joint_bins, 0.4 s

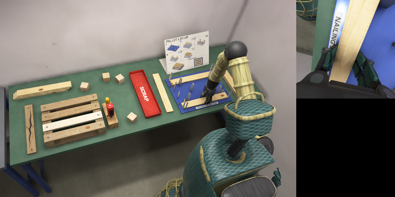R joints 128 0 -12 113 31 -18 53, 653 -322 32, -1 -1 -100, 100 0 -1, 54. Torso joints 724. Base. Camera -227 582 1568, 53 -24 -81, -32 -94 7

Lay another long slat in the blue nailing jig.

128 128 128 128 128 128 128 154 128 128 128 128
